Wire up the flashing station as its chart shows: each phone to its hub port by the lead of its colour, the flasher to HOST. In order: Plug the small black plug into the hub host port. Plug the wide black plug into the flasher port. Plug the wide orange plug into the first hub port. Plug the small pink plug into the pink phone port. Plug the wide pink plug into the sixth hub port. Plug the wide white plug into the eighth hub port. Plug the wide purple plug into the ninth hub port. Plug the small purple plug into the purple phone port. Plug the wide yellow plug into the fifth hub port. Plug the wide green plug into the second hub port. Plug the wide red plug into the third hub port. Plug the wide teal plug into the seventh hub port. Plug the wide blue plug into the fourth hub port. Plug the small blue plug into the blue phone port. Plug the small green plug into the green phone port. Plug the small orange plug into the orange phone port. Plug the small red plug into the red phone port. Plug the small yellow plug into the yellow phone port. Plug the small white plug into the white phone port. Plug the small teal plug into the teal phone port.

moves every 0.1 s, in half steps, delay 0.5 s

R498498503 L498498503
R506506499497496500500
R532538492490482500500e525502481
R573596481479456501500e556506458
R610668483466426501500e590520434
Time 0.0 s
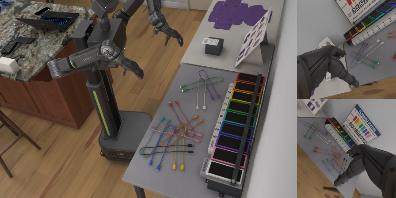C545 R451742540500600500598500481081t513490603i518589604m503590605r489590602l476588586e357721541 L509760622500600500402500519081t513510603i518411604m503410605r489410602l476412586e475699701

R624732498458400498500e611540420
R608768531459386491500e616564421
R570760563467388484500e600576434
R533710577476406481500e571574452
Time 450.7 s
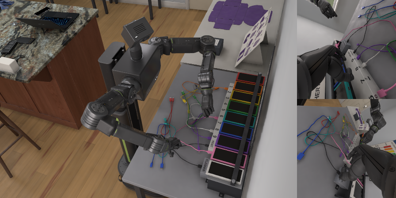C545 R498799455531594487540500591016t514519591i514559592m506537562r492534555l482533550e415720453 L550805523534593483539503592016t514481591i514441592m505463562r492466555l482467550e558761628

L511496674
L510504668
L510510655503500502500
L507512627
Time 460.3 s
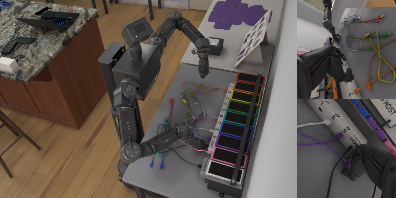C545 R531839482500600499598500478000t514530589i516548591m506537557r492534551l482533546e444785448 L555805595532594486540500592016t514481591i514441592m505463562r492466555l482467550e515754684

Rt500499500i499501500m500500501
Rt501499499i500501499
Rt500498499i500502499
Rt500496500i499505499m500500502r500500502l500500501
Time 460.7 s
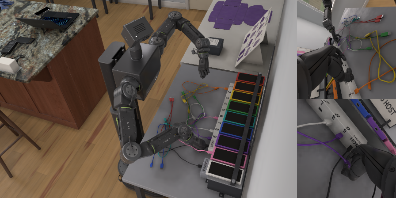C545 R531839482500600499598500478001t514529589i516548591m506537555r492534549l482533544e444785448 L555805595532594486540500592016t514481591i514441592m505463562r492466555l482467550e515754684

Rt500495501i499506500m500500504r500500503l500499502
Rt501498501i500503500m500500505l500499503
Rt501500501i500501501
Rm500500502r500500502
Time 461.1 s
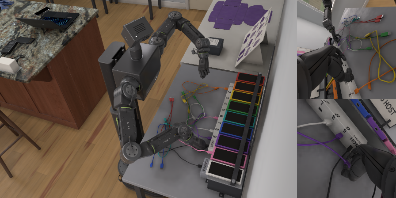C545 R531839482500600499598500478004t514527589i515550591m506537556r492534551l482534546e444785448 L555805595532594486540500592016t514481591i514441592m505463562r492466555l482467550e515754684

Rm500500501l500500501
hold
R499494502497500500500
Rm500500501
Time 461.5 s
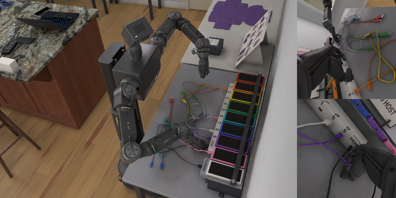C545 R531839482500600499598500478011t514523590i515555591m506537560r492534554l482533548e444785448 L555805595532594486540500592016t514481591i514441592m505463562r492466555l482467550e515754684

R499494502
hold
hold
hold
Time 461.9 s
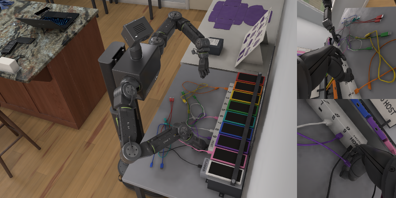C545 R531839482500600499598500478010t514523590i515555592m506537562r492534555l482533550e444785448 L555805595532594486540500592016t514481591i514441592m505463562r492466555l482467550e515754684

Rt500505500i500495500
hold
Ri501495500
Ri501495500
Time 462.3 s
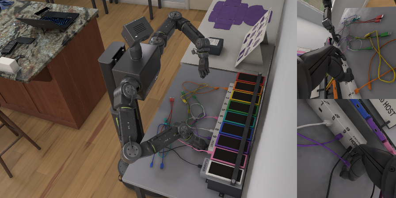C545 R531838482500600498598500478010t515523590i515555592m506537563r492534555l482533550e444785448 L555805595532594486540500592016t514481591i514441592m505463562r492466555l482467550e515754684

Rt500501498i501495497
Rt502512493i503486491m500500498r500500498l501501499
Rt503521486i504480484m500500497l501500498
Rt503523485i505479483r500500497
Rt503523486i506478482m500500497l500500498
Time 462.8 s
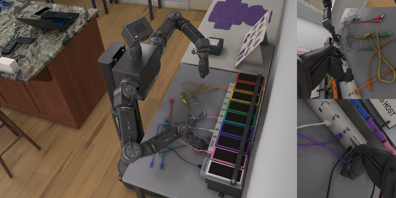C545 R531838482500600498598500478004t515527591i515551592m506537563r492534555l482533550e444785448 L555805595532594486540500592016t514481591i514441592m505463562r492466555l482467550e515754684

Rt502521488i505477482m500500497r500500498l500500498
Rr500500498
Ri506476480m500500497r499500498l500500498
hold
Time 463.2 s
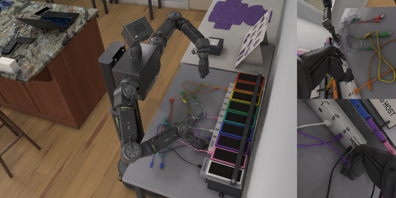C545 R531838482500600498598500478000t516530588i516549591m506537560r492534553l483533548e444785448 L555805595532594486540500592016t514481591i514441592m505463562r492466555l482467550e515754684

Rm500500497r500500498l500501498
R497490500
R497472500
R497452500500494500500t503520489m500501499r500501499l500501499
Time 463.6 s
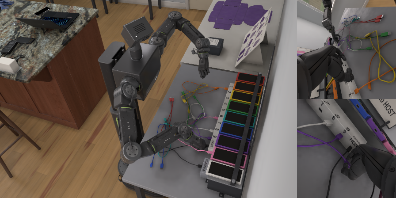C545 R531838482500600498598500478000t515531588i515549592m506537557r492534551l482533546e444785448 L555805595532594486540500592016t514481591i514441592m505463562r492466555l482467550e515754684

R499438502496484499500
R500434503490466500500
R502436504482444501500i506476479m500500499r500501499l500501499
R502444507479436501500
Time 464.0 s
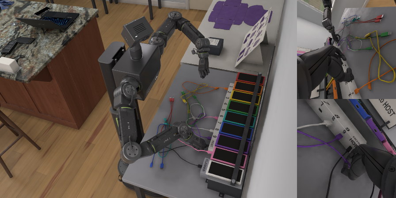C545 R531837482500600498598500478000t515531588i515549592m506537554r492533549l482534544e444785447 L555805595532594486540500592016t514481591i514441592m505463562r492466555l482467550e515754684

R501458506480440500500
R502470504486452499500
R500480503490464497500r499501499
R500484503490464497500
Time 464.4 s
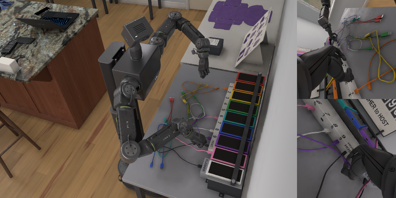C545 R531827482500600493600499494000t515531588i515549592m506538553r492535548l482535543e444780445 L555805595532594486540500592016t514481591i514441592m505463562r492466555l482467550e515754684

R502480504487454494500
R503474505482438491500
R506470505480424487500
R510472503480418484500
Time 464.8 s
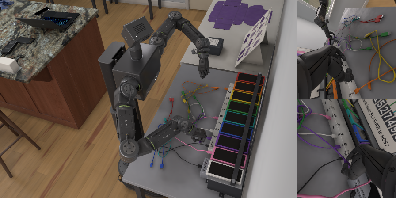C545 R532821483504599484597500524000t515531588i515549592m506537552r492535547l482535543e444775444 L555805595532594486540500592016t514481591i514441592m505463562r492466555l482467550e515754684

R516476500481420482500
R517482498485434483500
R514488498490452487500t502519490i506476478
R511494499493462489500
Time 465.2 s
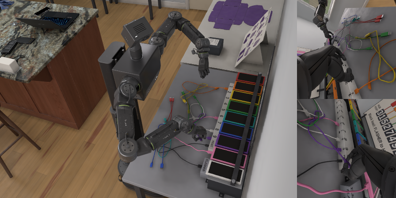C545 R533817483515596477584500554000t515531588i515549592m506537552r491536547l482535543e443772443 L555805595532594486540500592016t514481591i514441592m505463562r492466555l482467550e515754684

R512496497494464488500e508494499
R521496493494460488500
R531498489494454485500
R540500485496460486500
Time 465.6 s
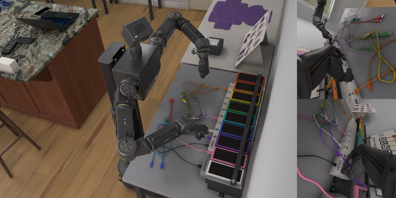C545 R536814483532592478557500582000t515531588i515549592m506537552r491536547l482535543e443770443 L555805595532594486540500592016t514481591i514441592m505463562r492466555l482467550e515754684

R545504482497474490500
R535504484
R522504492
R508500496
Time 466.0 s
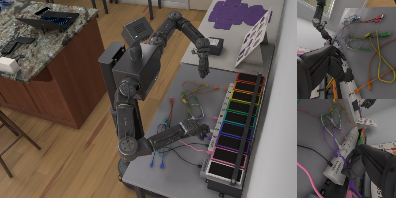C545 R540813482542589483537500593000t514531588i515549592m506537552r491536547l482535543e446770443 L555805595532594486540500592016t514481591i514441592m505463562r492466555l482467550e515754684

Rt505521488
hold
Rt505522486i505478481
hold
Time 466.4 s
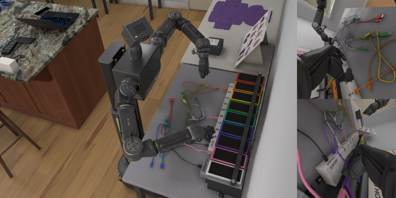C545 R547814480548587488526499597000t514530589i516548591m506537552r491536547l482535543e451772444 L555805595532594486540500592016t514481591i514441592m505463562r492466555l482467550e515754684

hold
R493500502503500512500
R490502503506502525500
R488502503510504533500
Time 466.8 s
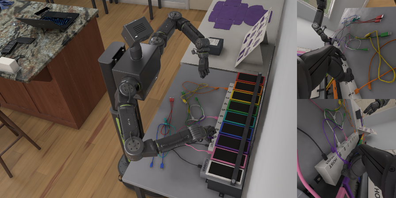C545 R547814480548587488526500597000t514529590i516547590m506537552r491536547l482535543e451772444 L555805595532594486540500592016t514481591i514441592m505463562r492466555l482467550e515754684

R488502503510506536500
R488502503512506537500
R488500503510506536500
R490500503507504526500
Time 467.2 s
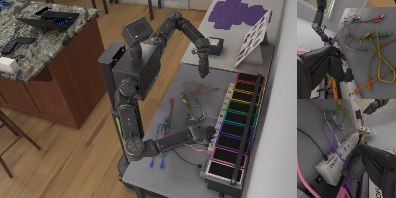C545 R546814480543590489526500597000t514529590i516547590m506537552r491536547l482535543e452772444 L555805595532594486540500592016t514481591i514441592m505463562r492466555l482467550e515754684

hold
hold
Rt505523484i505479482
hold
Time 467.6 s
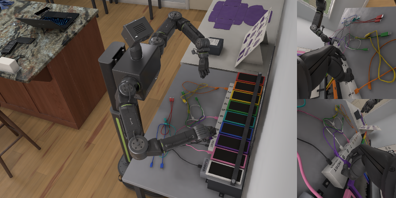C545 R544815481523597494529499596000t514529590i516547590m506537552r491536547l482535543e458772445 L555805595532594486540500592016t514481591i514441592m505463562r492466555l482467550e515754684

hold
R504500498496502492500
R509500495494504482500
R513500493490504474500
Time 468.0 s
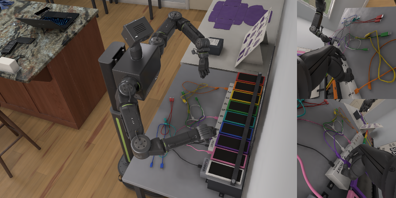C545 R543815481517598495530500595000t514529590i516547590m506537552r491536547l482535543e459772446 L555805595532594486540500592016t514481591i514441592m505463562r492466555l482467550e515754684

R515498491490504474500
R513498493492504481500
R511498496
R508498496
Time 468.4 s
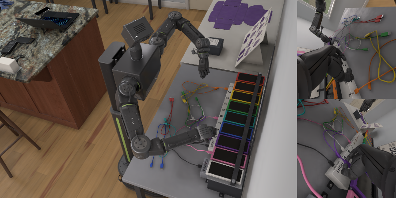C545 R544816480520598493531500595000t515530590i516547590m506537552r491536547l482535543e458772445 L555805595532594486540500592016t514481591i514441592m505463562r492466555l482467550e515754684

R505498497
R502500497
R502500497
R501502496500502500500
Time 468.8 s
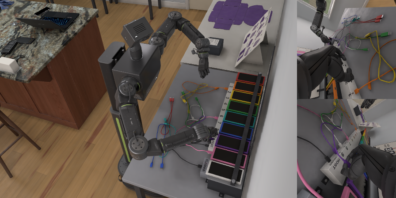C545 R547815479531594488533501594000t515530590i516547590m506537552r491536547l482535543e456772445 L555805595532594486540500592016t514481591i514441592m505463562r492466555l482467550e515754684

R499502494500504503500
R498502496501506508500
R500500497499510514500i505479483
R503494500493514522500e530480503
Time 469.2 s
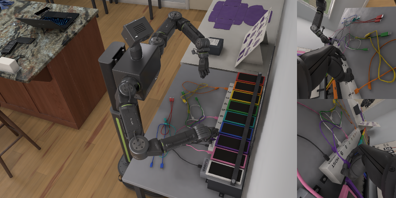C545 R548815478532594488534501594000t515530590i516547590m506537552r491536547l482535543e457773445 L555805595532594486540500592016t514481591i514441592m505463562r492466555l482467550e515754684

R504490501485516526500
R506488502486508522500
R506490502493500512500
R504498498510494500500
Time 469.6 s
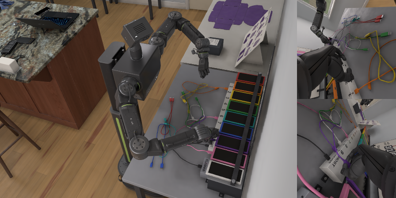C545 R548816478528595487536502593000t516530590i516547590m506537552r491536547l482535543e458772445 L555805595532594486540500592016t514481591i514441592m505463562r492466555l482467550e515754684

R507504495525496491500
R505506494529504489500
R507504495523512490500
R508498496504508498500
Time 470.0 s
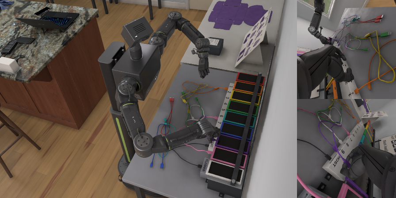C545 R549815478515597480540513591000t517530590i516548590m506537552r491536547l482535543e464769446 L555805595532594486540500592016t514481591i514441592m505463562r492466555l482467550e515754684

R508492496486500504500
R508494493488498506500
R508498493497502500500
R506502492504504498500
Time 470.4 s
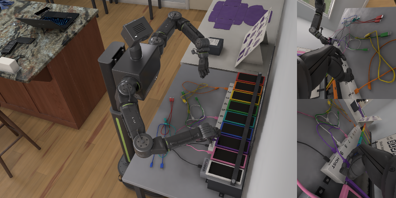C545 R549815479519598492541499591000t519530590i516547590m506537552r491536547l482535543e461772446 L555805595532594486540500592016t514481591i514441592m505463562r492466555l482467550e515754684

hold
Rt497521485
R505500491
hold
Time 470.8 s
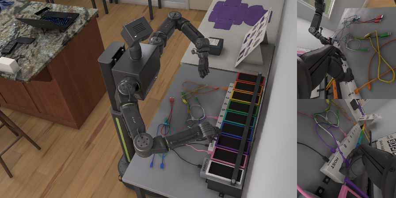C545 R550815479517598488542504591000t520530589i516548590m506537552r491536547l482535543e463771447 L555805595532594486540500592016t514481591i514441592m505463562r492466555l482467550e515754684

hold
R499500494
R494500498
R490500503
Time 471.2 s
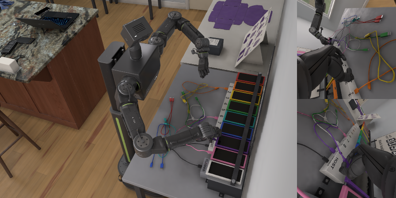C545 R550815479518598489543502590000t520530589i516548590m506537552r491536547l482535543e463771446 L555805595532594486540500592016t514481591i514441592m505463562r492466555l482467550e515754684

R487498507
R483496509
R480496512
hold
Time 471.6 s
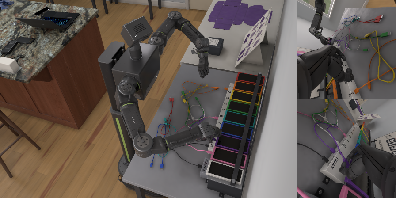C545 R550815479518598489543502590000t520530589i516548590m506537552r491536547l482535543e462771446 L555805595532594486540500592016t514481591i514441592m505463562r492466555l482467550e515754684

hold
hold
hold
R500502500492474478500
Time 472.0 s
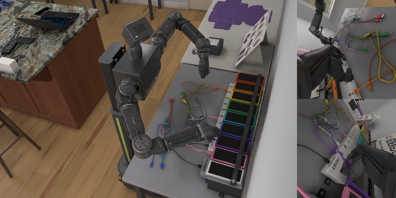C545 R548815480518598489543502590000t517530589i516548591m506537552r491536547l482535543e460771446 L555805595532594486540500592016t514481591i514441592m505463562r492466555l482467550e515754684

R501506498482454461500
R502506497482458461500
R504504495489476476500
R505502497
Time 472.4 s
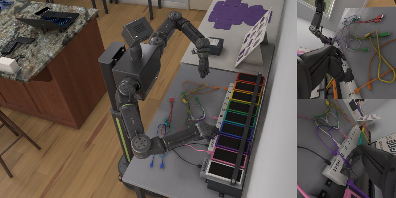C545 R547815481518598489543502590000t516530589i516548591m506537552r491536547l482535543e460771445 L555805595532594486540500592016t514481591i514441592m505463562r492466555l482467550e515754684

R505500497
R504500498
R501500496
R499500494500502503500
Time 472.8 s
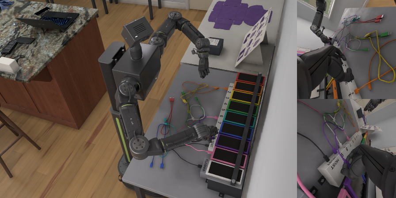C545 R548815480538592487524504597000t516530589i516548591m506537552r491536547l482535543e457773445 L555805595532594486540500592016t514481591i514441592m505463562r492466555l482467550e515754684

R498502493502504504500
R499500494501506508500t500522484i505478482
R500500497499510514500
R502494501490514523500e530480503
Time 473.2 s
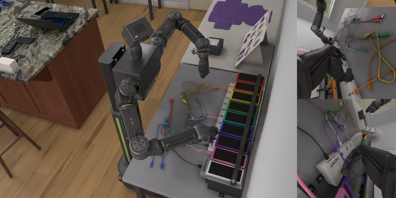C545 R549816480539591487523504597000t516530589i516548591m506537552r491536547l482535543e457773445 L555805595532594486540500592016t514481591i514441592m505463562r492466555l482467550e515754684

R505492504485516526500
R506490505486508522500
R508492503493500512500t505521486i505478483
R507498501510494500500
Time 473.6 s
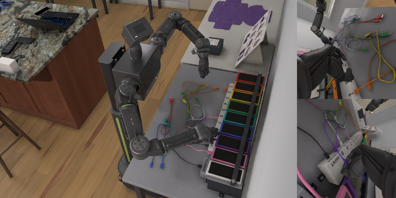C545 R549816479535593486526505596000t514530589i516548591m506537552r491536547l482535543e458773446 L555805595532594486540500592016t514481591i514441592m505463562r492466555l482467550e515754684

R508504499525494491500
R508506496529504489500
R508502499523512490500
R508496499504508498500
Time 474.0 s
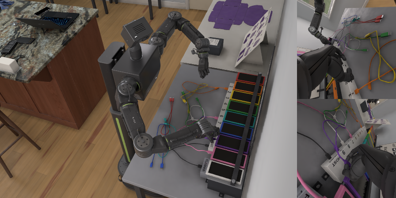C545 R549815479523595478530515594000t512530589i516547590m506537552r491536547l482535543e464770446 L555805595532594486540500592016t514481591i514441592m505463562r492466555l482467550e515754684

R510494497486502504500
R510496497488500506500
R511498496496502502500
R511500496504502498500
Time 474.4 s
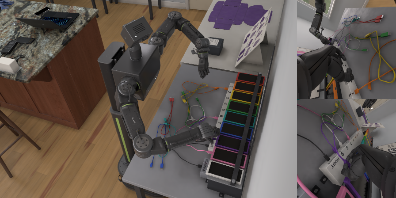C545 R549816479527596491531501595000t514530589i516547591m506537552r491536547l482535543e461772446 L555805595532594486540500592016t514481591i514441592m505463562r492466555l482467550e515754684

R511500496504502498500 L501500498
hold
hold
R507498498500500500500t504522485
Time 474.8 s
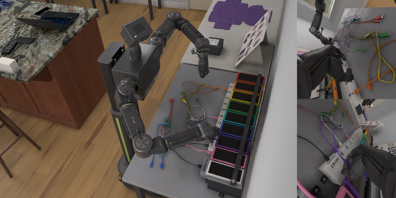C545 R549815479525596486532506595000t515530589i516547591m506537552r491536547l482535543e462772446 L555805595532594486540500592016t514481591i514441592m505463562r492466555l482467550e515754684

R502498497
R501500498502500494500
R500500497505500491500
R498500496504500488500
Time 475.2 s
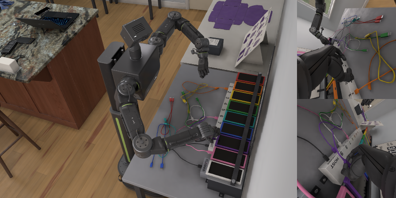C545 R550815479526596487532504595000t515530589i516547591m506537552r491536547l482535543e462772446 L554804595532594486540500592016t514481591i514441592m505463562r492466555l482467550e515754684

R498500493503500490500
hold
R499500494502500497500
R499500494
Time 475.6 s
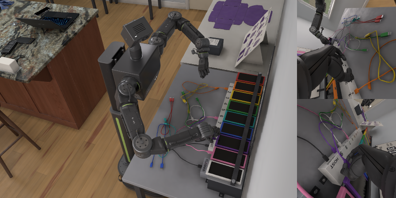C545 R550815480528595488532502595000t516530588i516547591m506537552r491536547l482535543e461772446 L555805595532594486540500592016t514481591i514441592m505463562r492466555l482467550e515754684

R498498493
R498498493
R498500493500502500500
R499500494502506501500
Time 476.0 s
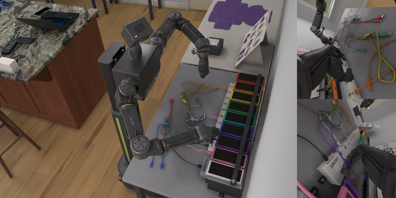C545 R549815479532594490532500595000t516530589i516548591m506537552r491536547l482535543e458773446 L555805595532594486540500592016t514481591i514441592m505463562r492466555l482467550e515754684

R501500496502512504500
R502500497502514504500
R504498498502514501500
hold
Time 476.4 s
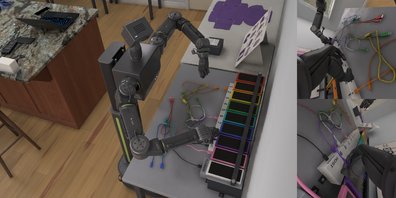C545 R549815479532594490532499595000t516530589i516548591m506537552r491536547l482535543e458773445 L555805595532594486540500592016t514481591i514441592m505463562r492466555l482467550e515754684

hold
hold
R501500496500502500500
hold
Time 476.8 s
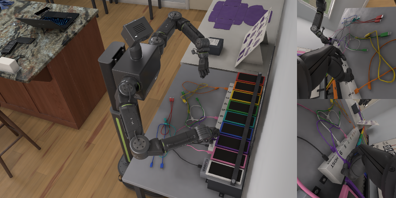C545 R549815479530595489538499593000t515530589i516548591m506537552r491536547l482535543e458773445 L555805595532594486540500592016t514481591i514441592m505463562r492466555l482467550e515754684

hold
hold
R501498496502500504500t502522486i505478482
R502496497502500507500
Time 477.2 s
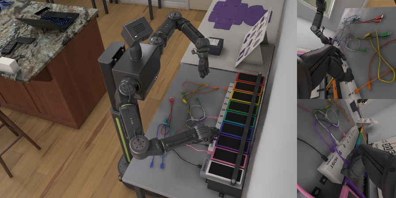C545 R549815479530595488540499592000t516530589i516548591m506537552r491536547l482535543e458773445 L555805595532594486540500592016t514481591i514441592m505463562r492466555l482467550e515754684

R505494497496500512500
R505494497489500514500
R507498495497500508500e516490502
R507504495510500497500
R507506495519504492500
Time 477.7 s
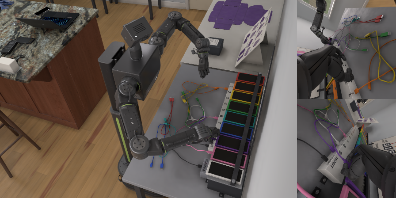C545 R549815479528595489540499592000t515530589i516548591m506537552r491536547l482535543e458773446 L555805595532594486540500592016t514481591i514441592m505463562r492466555l482467550e515754684

R507504495
R508498496499502502500
R508492496484498508500
R508494496488498506500
